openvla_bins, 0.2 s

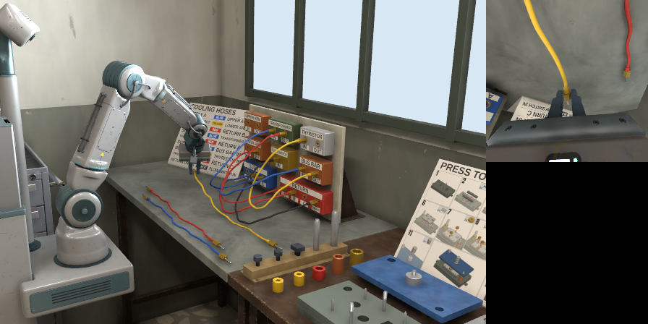R -181 32 1939, -7 69 72, -99 2 -13, 15. Base. Camera 611, 0 -97 -25

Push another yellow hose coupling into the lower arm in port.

136 116 125 128 156 135 0 128 128 128
